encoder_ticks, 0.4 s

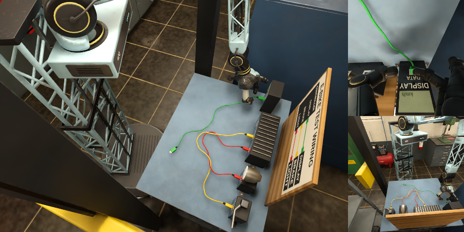R joints -24 75 -10 99 40 -17 -80, 752 104 72, 44 -20 -88, 46 89 3, 33, tips 0 -31 157, 30 110 168, 0 26 160, -30 113 167. Torso joints 883. Base. Camera 409 -576 1038, -7 50 -86, 100 4 -5
1772,2902,1932,3170,2503,1851,1141,33,0,-31,157,30,110,168,0,26,160,-30,113,167,883,0,0,2048

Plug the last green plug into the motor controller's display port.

1766,2874,1918,3262,2630,1876,1234,38,0,-32,158,30,124,157,0,29,160,-30,124,157,883,0,0,2048
